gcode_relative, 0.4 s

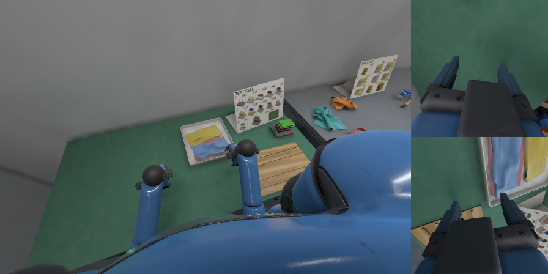R 397 -262 927, 34 0 -94, 94 0 34, 84. L 392 100 927, 33 -1 -94, -94 0 -33, 83. Base. Head -17 54. Camera 99 -21 1613, 55 -17 -81, -30 -95 0

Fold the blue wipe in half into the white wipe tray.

T1 G91 G1 X-17.3 Y15.5 Z5.8 A0.1 B-0.1 C-0.1 S88.3
T2 G91 G1 X-20.8 Y65.0 Z5.4 A-0.1 B-0.6 C-0.1 S87.8
